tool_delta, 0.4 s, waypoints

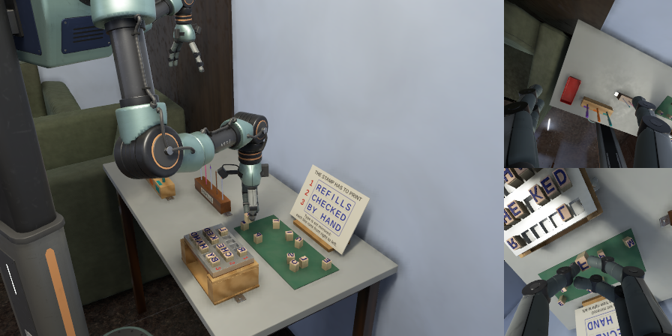R -5 605 967, 1 100 -3, -11 3 99, 0, tips 0 -19 146, 12 7 144, -12 -12 128. L -243 358 1581, 0 100 0, 78 0 -62, 126, tips 0 75 145, 12 -74 147, -12 -74 147. Base. Camera 733, 0 44 90, 100 1 0

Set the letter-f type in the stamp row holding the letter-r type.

R541430487503500498500t500506498i500494497m500500500 L501500500500500500500 B500500500
